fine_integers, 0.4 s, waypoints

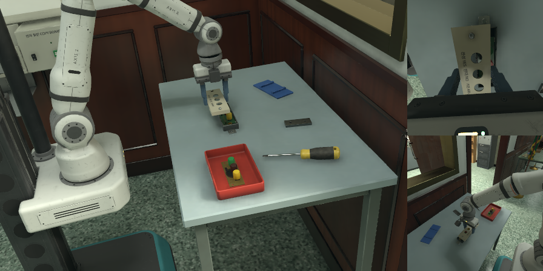R 499 60 838, 0 0 -100, 100 -8 0, 57. Base. Camera 240 -1089 1414, 15 84 -51, 96 -24 -12
49938,6014,83826,23085,21277,-25,5655,0,0,0

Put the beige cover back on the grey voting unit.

52630,5765,80738,23101,21253,173,5159,-27,0,0
